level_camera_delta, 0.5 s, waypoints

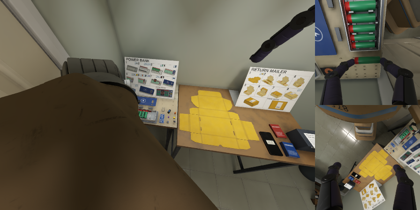R 203 85 105, 0 100 0, -50 0 87, 126, tips 0 -74 146, 0 74 147. L -205 620 426, -12 99 2, -15 0 -99, 60, tips 0 38 146, 0 -38 147. Base. Head 60 52. Camera 684, 0 79 61, 100 0 0

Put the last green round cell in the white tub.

R500500500500500500500 L627507491498500488485t500490499i500515498 B500500500
